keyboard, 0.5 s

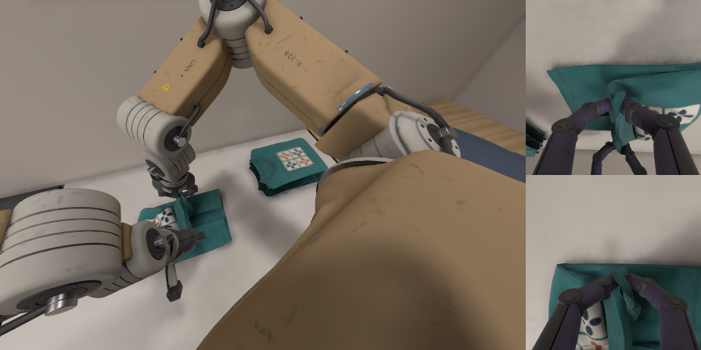R -254 436 293, -36 90 24, 90 27 33, 2, tips 0 1 145, 0 19 145. L -181 437 157, -9 91 40, -94 7 -34, 1, tips 0 9 145, 0 -8 145. Base. Head -54 49. Camera 496, 0 76 65, 100 0 0

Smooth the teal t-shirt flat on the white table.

R> a17 r1 s7 x2 L> a17 r1 s7 x1 B -9 -14 0.0
